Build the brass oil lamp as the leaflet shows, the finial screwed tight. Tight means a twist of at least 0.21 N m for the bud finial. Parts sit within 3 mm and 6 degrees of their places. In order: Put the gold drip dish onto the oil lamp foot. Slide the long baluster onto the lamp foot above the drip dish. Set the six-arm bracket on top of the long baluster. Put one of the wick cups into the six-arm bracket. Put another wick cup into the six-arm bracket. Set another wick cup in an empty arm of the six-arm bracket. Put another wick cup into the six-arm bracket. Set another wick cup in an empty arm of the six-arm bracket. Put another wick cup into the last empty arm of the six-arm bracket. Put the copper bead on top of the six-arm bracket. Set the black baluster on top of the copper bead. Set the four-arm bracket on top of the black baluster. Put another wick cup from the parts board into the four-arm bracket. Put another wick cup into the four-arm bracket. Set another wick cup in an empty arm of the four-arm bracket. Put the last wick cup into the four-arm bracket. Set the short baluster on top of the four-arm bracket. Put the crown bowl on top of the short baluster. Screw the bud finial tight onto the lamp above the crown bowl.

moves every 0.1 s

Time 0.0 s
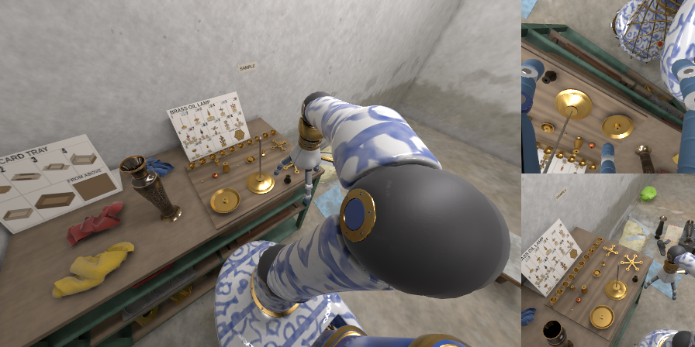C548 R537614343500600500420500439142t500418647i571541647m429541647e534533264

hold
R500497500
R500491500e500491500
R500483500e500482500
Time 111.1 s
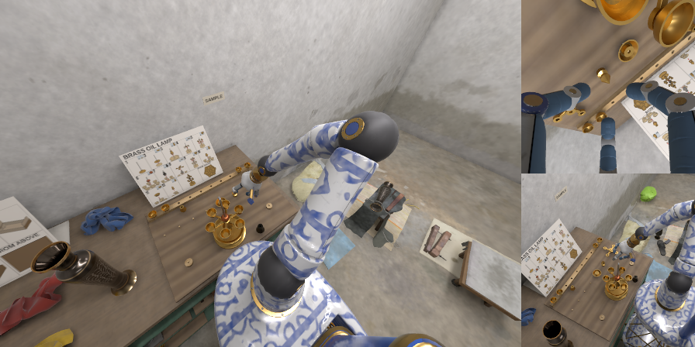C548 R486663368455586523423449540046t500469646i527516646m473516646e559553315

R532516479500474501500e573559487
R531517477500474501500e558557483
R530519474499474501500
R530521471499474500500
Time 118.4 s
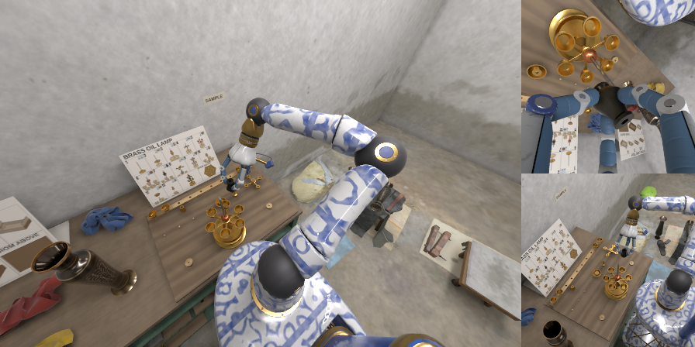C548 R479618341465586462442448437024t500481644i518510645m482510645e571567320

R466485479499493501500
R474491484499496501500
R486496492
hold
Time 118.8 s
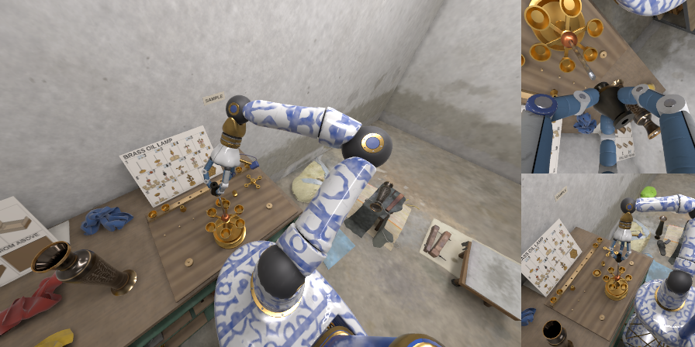C548 R470614335467585459446448434024t500481644i518510645m482510645e564564324

hold
hold
hold
hold
R502505501496500503500
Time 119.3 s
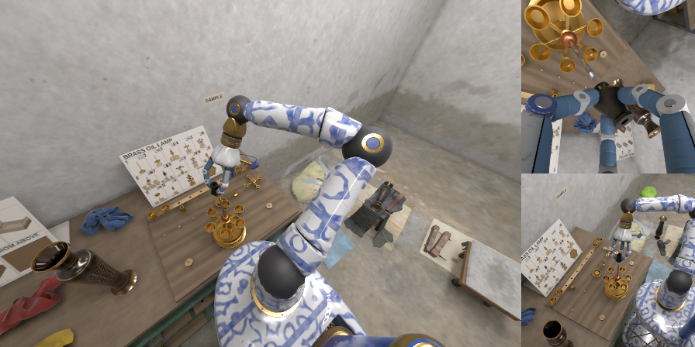C548 R470614335466585459446447434024t500481644i518510645m482510645e564564324

R502511502493500505500
R502513502495500503500t500527484i464482472m536480470
R501512501
R500510500
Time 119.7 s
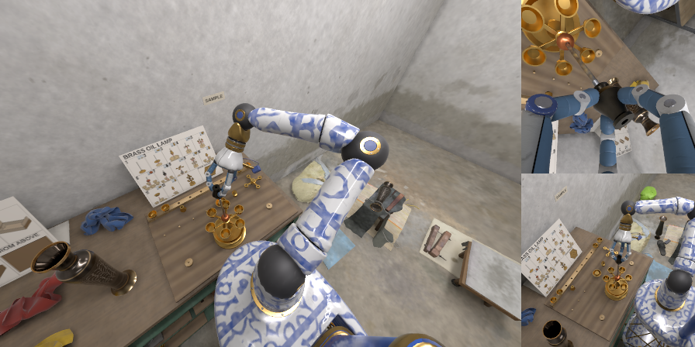C548 R470620336463581454448441438024t500481644i518510645m482510645e566569327

R500509500
R500505500
hold
hold
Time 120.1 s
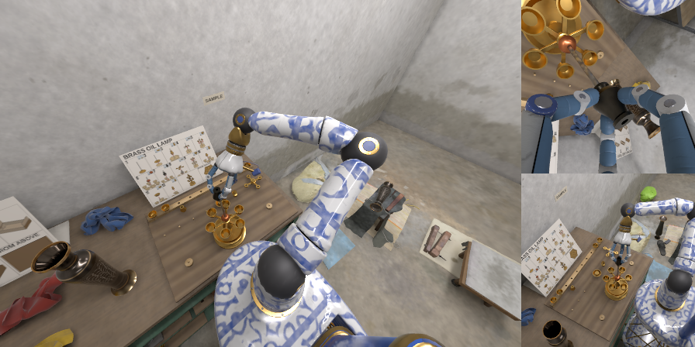C548 R470622336463581454448441438024t500481644i518510645m482510645e566570327

R501508500500500501500
R501519500
R501528500
R500535500
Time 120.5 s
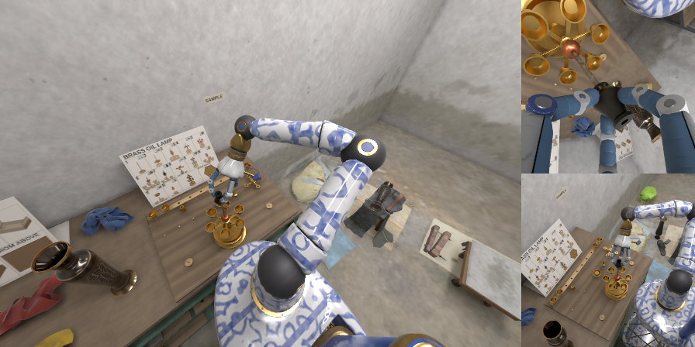C548 R470630336462580454449440438024t500481644i518510645m482510645e567573329

R500539500
R500540501e502518510
R501535501
R501529500
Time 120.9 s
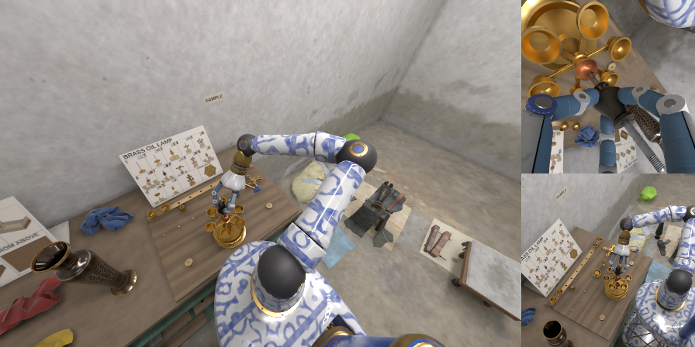C548 R470645336462580453449440438024t500481644i518510645m482510645e568580333

R500520499
R500513500t500526484m537481470
hold
hold
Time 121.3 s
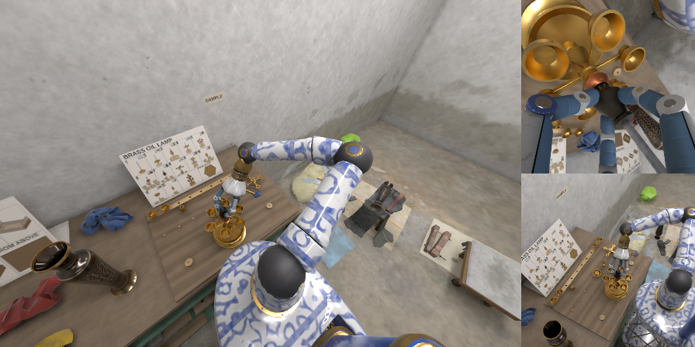C548 R470654335462580453449440438024t500481644i518510645m482510645e567583335

hold
R500500500t500520489i471486481m530485479
Rt500507497i489495495m511494495
Rt500499500i500500501m500500501
Rt500499500i501500500m499500500
Rt500499500i501500500m499500500
Rt500498500i501501499m499501499
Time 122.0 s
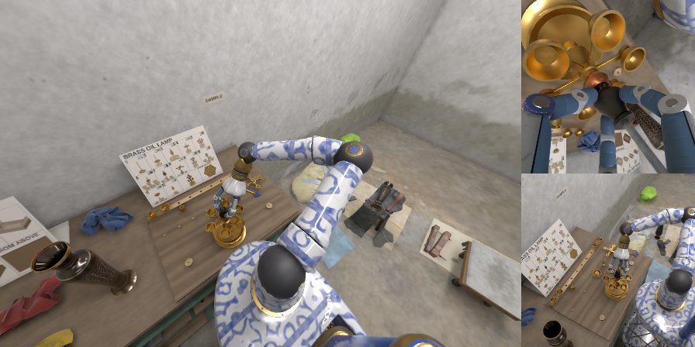C548 R470654336462580454449440438029t500479645i520511646m480511646e567582335

Rt500494500i505503500m495503500
Rt500492501i507504500m494504500
Ri506503501
Rt500496501i503502501
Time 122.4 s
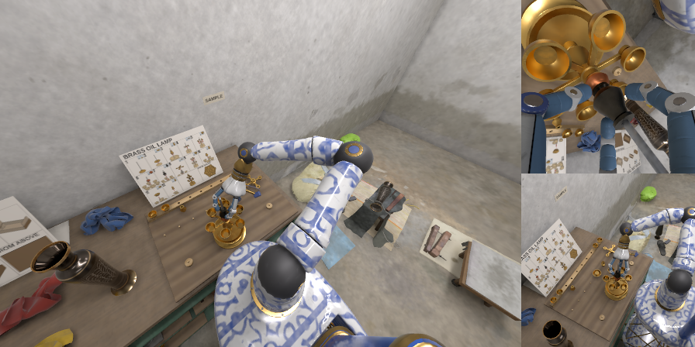C548 R470654336462580454449440438043t500471645i526515646m474515646e567582335

R501498501t500498501m499501501
R506487507
R512479516500501500500
R516490530502504498500
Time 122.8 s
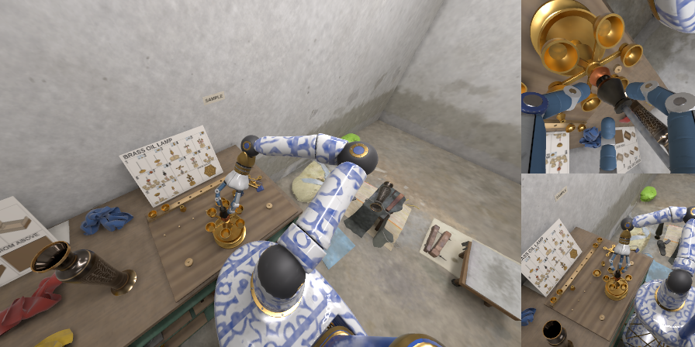C548 R473649339462580454449440438046t500469646i527516646m473516647e569581333

R517506542504508496500t500502500i498499500m503499500
R517515548506513493500t500504500i496498500m505497500
R518517549508517491500t500504500e495492500
R517518550510519489500t500504500i496498500m503498500e491488501
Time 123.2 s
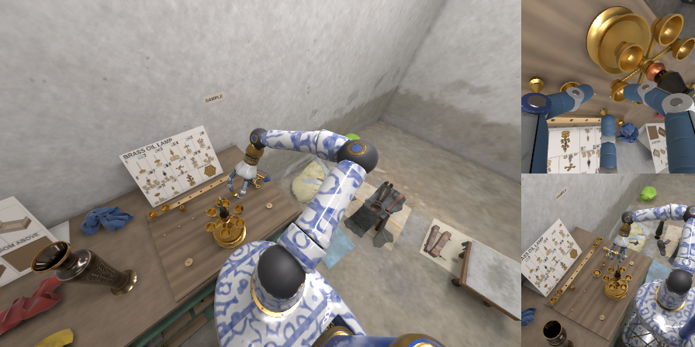C548 R481655362463588470430453446038t500473646i524514646m477513647e568579333

R516518550510520487500t500508498i490494497m510494496e485485503
R513520550509522486500t500501500i499499500m501499500
R510523550508522485500t500506498i493496497m508496497
R509525549507522485500t500498501i503502501m496502501
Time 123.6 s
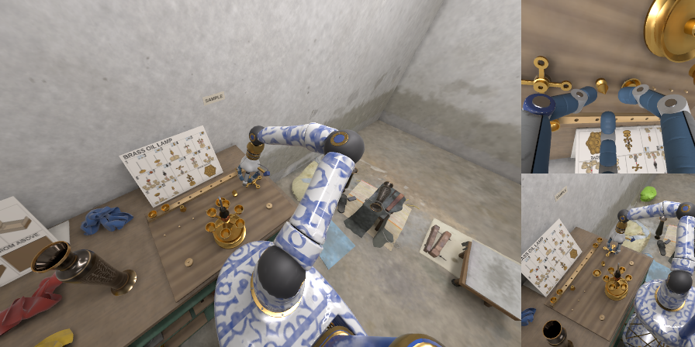C548 R486663381474596488411472464027t500477645i519511645m482510645e559575337

R509527548506521485500m496502501
R511528547505520485500i504502502
R511528546504518486500i502501501
R509525538503514489500e474520520
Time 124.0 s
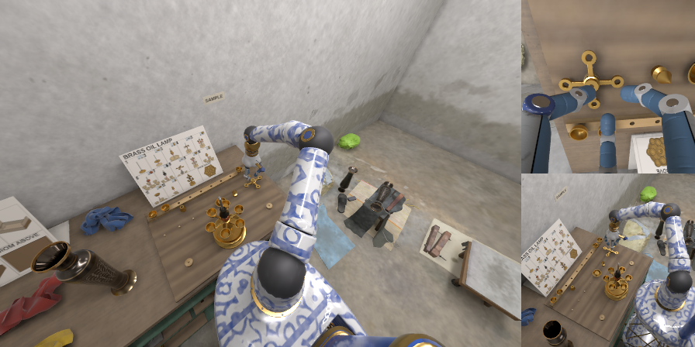C548 R491675402493600498401493490033t500476646i521512646m479512646e544578346

R507520527502509492500t500499500
R505512515501505496500
hold
hold
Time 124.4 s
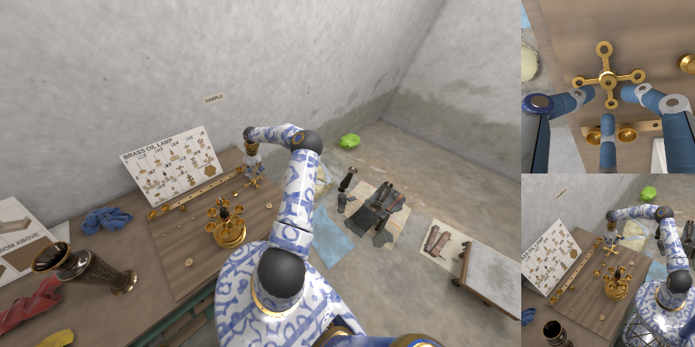C548 R493681409499600499400499499033t500475646i521512646m478512646e539584351

hold
R499510500
R499520500
R499525500
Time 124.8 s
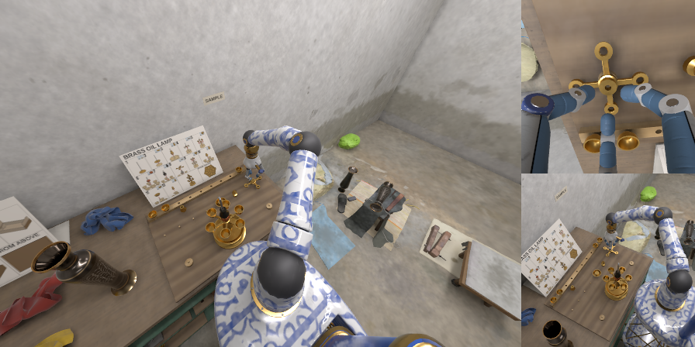C548 R493685409500600499400500499033t500475646i521512646m478512646e538586352

R500524499
R500519500
R500514500
R500508500
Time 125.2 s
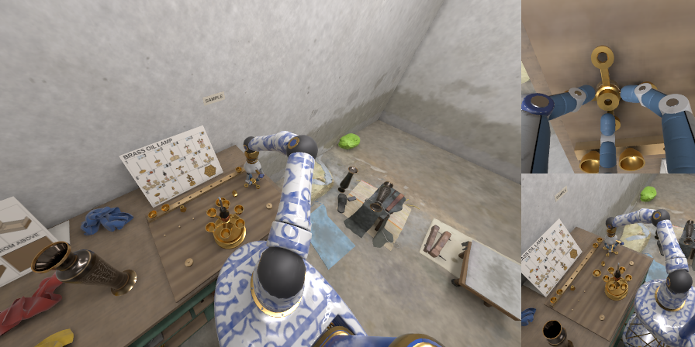C548 R493694409500600499400500499033t500475646i521512646m478512646e537591353

hold
R500500500
Rt500502500i498499500m502499500
Rt500508500i494496500m506497500
Rt500504499i497498499m503498499
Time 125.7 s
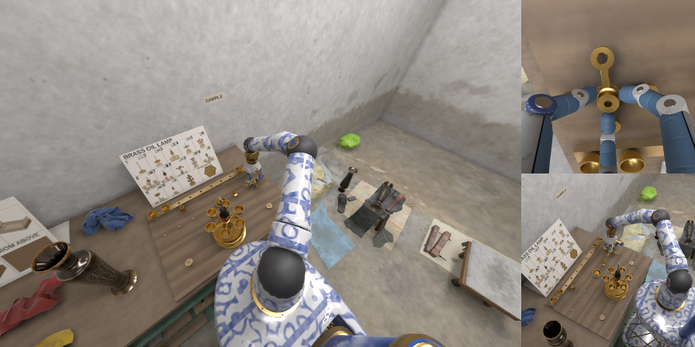C548 R493695409500600499400500499026t500480646i518510646m481511646e537591354

Rt500513495i483490492m517491492
Rt500503500i497499500m503499500
Rt500501500i498499500m501500500
Rt500513493i482490489m517491490
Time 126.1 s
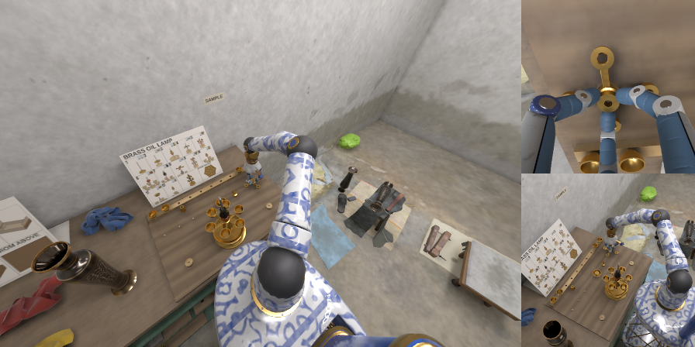C548 R493695409500600499400500499020t500481646i516509646m484509646e537591354

Rt500525484i469482475m531482476
Rt500529480i464479468m535480469
Rt500528482m534482471
hold
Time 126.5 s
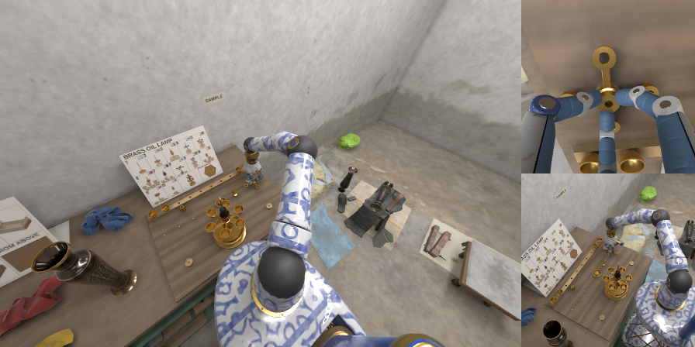C548 R493695409500600499400500499016t500484644i515509645m486507644e537592354

hold
R500495500
R500491500
R500493499
R500497499
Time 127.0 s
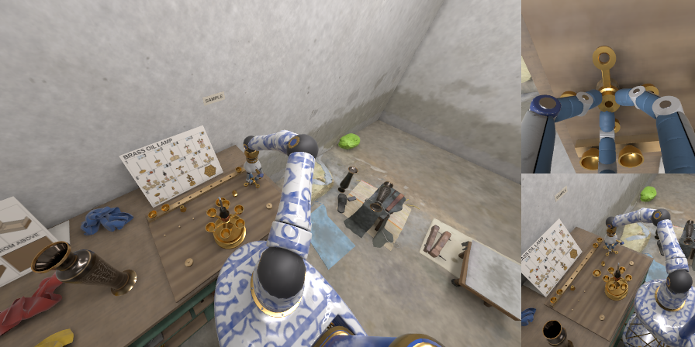C548 R493693409500600499400500499016t500484644i515509645m486507644e537590353

hold
Rm534484472
R500497500
R500487500
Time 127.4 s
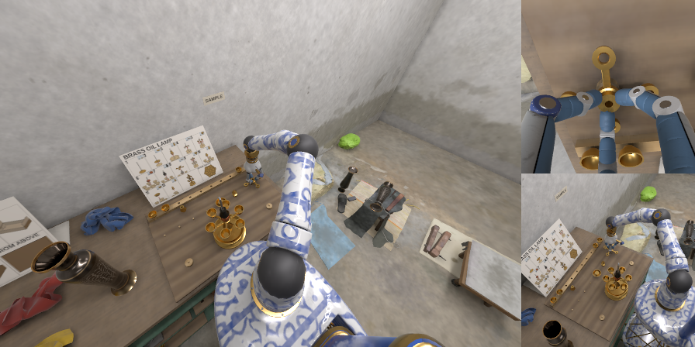C548 R493693409500600499400500499016t500484644i515509645m486507644e537590353

R500476498e504487494
R497469486e507478490
R493467473e507469485
R490464466t500526483i465478468m534484472e505464481
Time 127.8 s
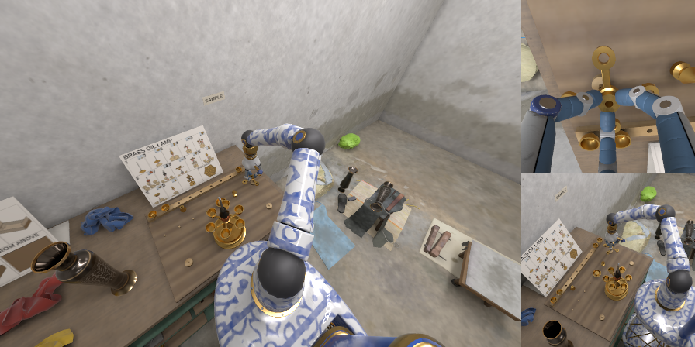C548 R491681403500600500400500499016t500484644i515509645m486507644e540580348

R489462464e504464479
R488459465e503466478
R488458467499499501500
R488457469
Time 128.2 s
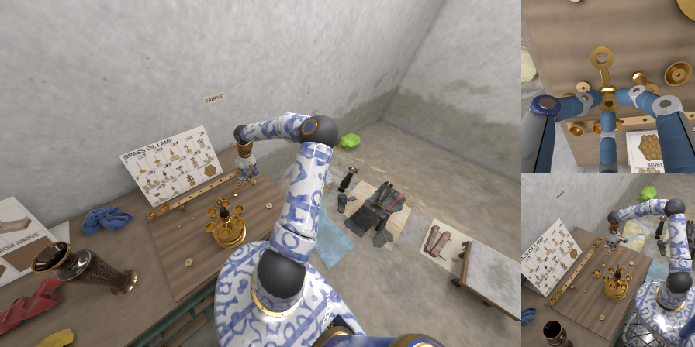C548 R487663389499600501400499499016t500484644i515508645m487508644e541564338

R487457469
R485458468498500500500
R485460466
R486462463498499501500e498477472
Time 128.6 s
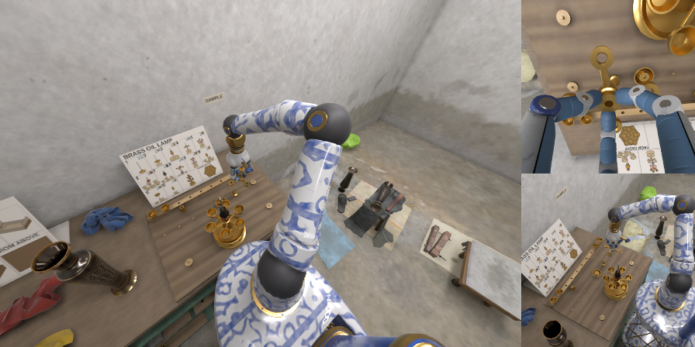C548 R481645375499600500400499498016t500484644i515508645m487508644e540551326

R485464461e499479471
R486465460e497479469
R486466460
R486466459
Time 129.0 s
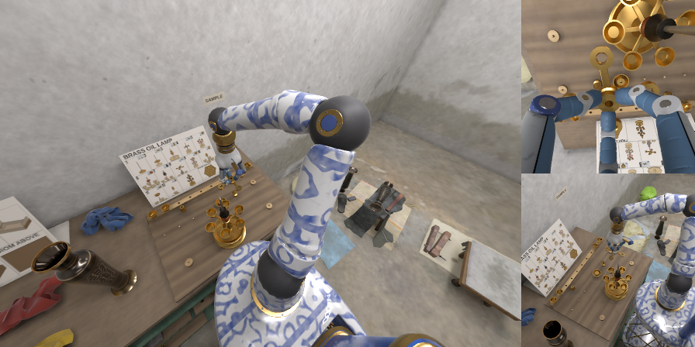C548 R476632360498600500400498497016t500484644i516508645m487508644e538541311

R485467459498499501500i464479467m533484473
R486469458e502491474
R487470459e506495480
R489476465
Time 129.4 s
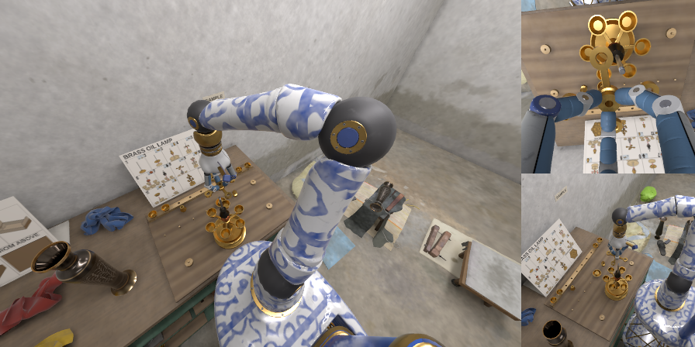C548 R469616340498600499400497497016t500484644i516508645m487508644e539536299

R491483474
R495491486
R498496495
hold
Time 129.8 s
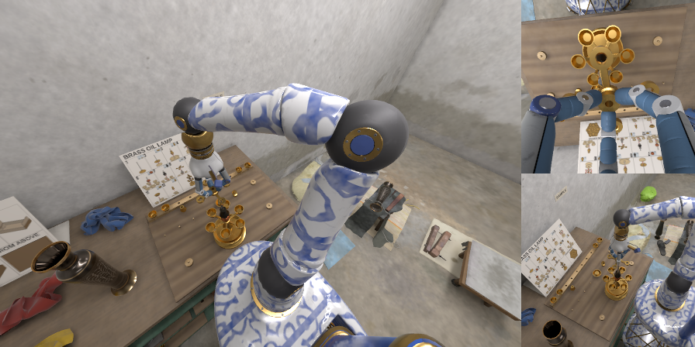C548 R467612332497600498400497497016t500484644i516508645m487508644e540536297

hold
R504508504499503500500t501526483i463480466
R508516507499506500500
R506517506499505500500
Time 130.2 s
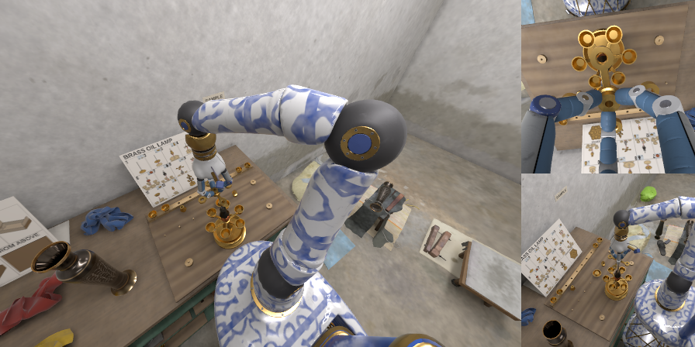C548 R468616334497600497400497501016t500484644i515508645m487508644e540536297

R503515503
R501513501
R501511500
R500510500
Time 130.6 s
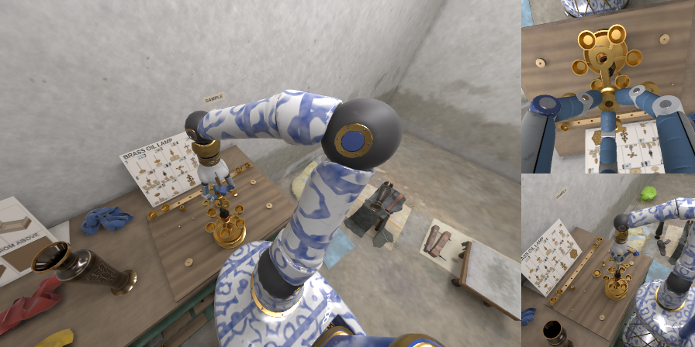C548 R469622335497600496400497503016t500484644i515508645m487508644e539536298

R500509500
hold
R500500500t501526484
hold
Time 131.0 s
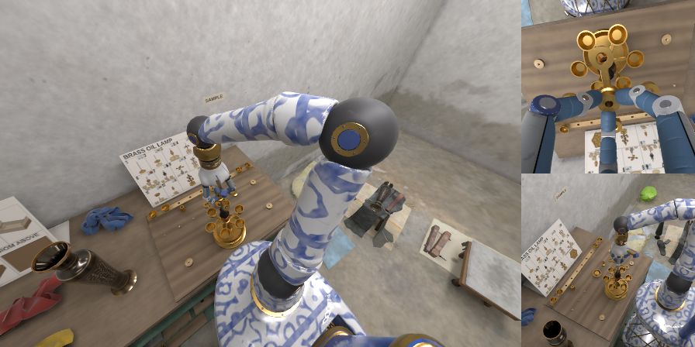C548 R469625335497600497400498503016t500484644i515508645m487508644e538536298

hold
R500511500e493498498
R500524500500499500500
R499533500
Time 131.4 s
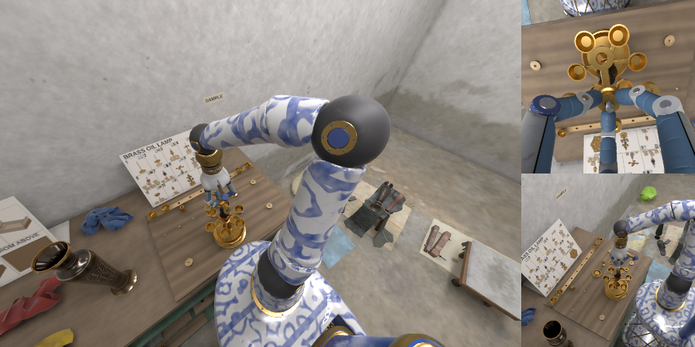C548 R469632335498600496400498502016t500484644i515508645m487508644e535535299

R500536500
R500529500501500500500
R500518500t501525484i463479465m533484474
R500508500
